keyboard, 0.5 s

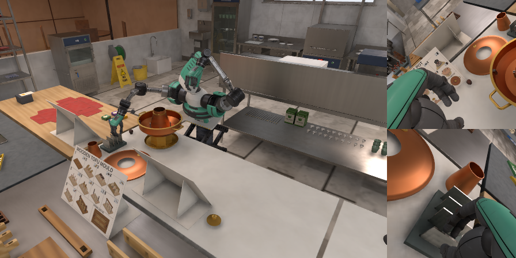R -537 904 1569, 0 100 1, -61 1 -79, 17, tips 15 31 125, 24 62 125, 6 63 125, -10 40 66, -22 39 60. L -14 537 1503, -1 100 0, 73 0 68, 24, tips 15 -27 125, 24 -66 125, 6 -66 125, -10 -40 66, -22 -39 60. Base. Camera 981, 0 48 88, 100 0 0

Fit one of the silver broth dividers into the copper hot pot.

R> x17 thumb 0 9 0 index 0 -8 0 middle 0 -9 0 L> x1
